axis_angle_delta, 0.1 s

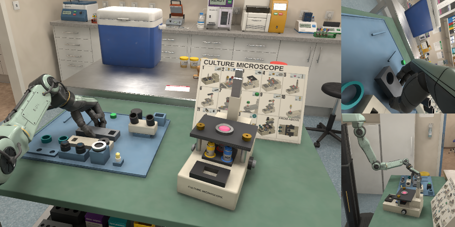R 662 -104 32, -10 -47 -88, 97 -23 1, 44, tips 19 22 148, 30 85 150, 8 85 150, -13 49 70. Camera -233 -367 561, 89 -2 -45, -1 -100 3

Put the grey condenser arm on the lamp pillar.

position: -0.2 0.0 -0.2; rotation: 0.15 0.98 -0.16 0.5; gripper: 2.9; thumb: 0.2 3.2 -0.8; index: -0.2 -1.9 -0.5; middle: -0.1 -1.6 -0.5; ring: 0.0 0.1 -0.2
